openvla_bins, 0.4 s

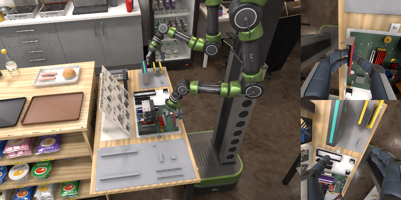R 36 -283 1660, 4 76 65, 86 -35 36, 102, tips 0 -60 145, 12 59 146, -12 59 146. L 150 109 1393, 18 74 65, -98 21 4, 4, tips 0 10 144, 12 -12 146, -12 -12 146. Base. Camera 1068, -4 -75 -65

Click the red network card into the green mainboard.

128 128 128 128 128 128 208 128 128 128 128 128 128 128 128 128 128 131 130 128 128 128 0 128 128 128 128 128 128 128 128 128 128 128 128
